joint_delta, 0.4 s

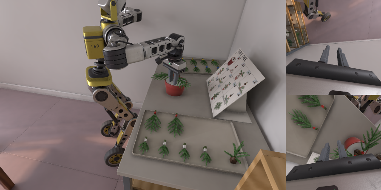R joints 70 107 -64 123 100 -88 2, 284 -434 960, 8 5 -100, -27 96 2, 25. L joints 98 22 71 118 -114 -99 -102, 76 512 1014, -14 -12 -98, -67 74 0, 25. Torso joints 365. Base. Camera -100 -1097 1376, 26 79 -56, 95 -31 1

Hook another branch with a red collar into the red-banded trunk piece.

R478565480500520531786500 L499500501500501501500500 B500500500
